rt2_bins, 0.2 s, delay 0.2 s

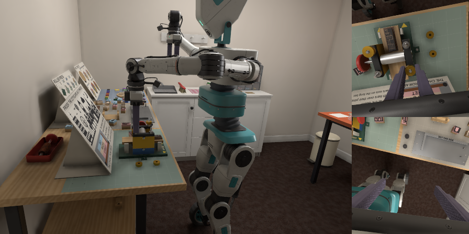R 262 -216 1196, 0 0 -100, 0 -100 0, 128. L 529 199 969, 0 0 -100, 10 99 0, 25. Base. Camera 655 1122 1327, -29 -91 -31, -96 29 5

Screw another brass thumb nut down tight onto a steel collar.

0 128 128 128 128 128 128 0 128 128 128 128 128 128 175 128 128 128
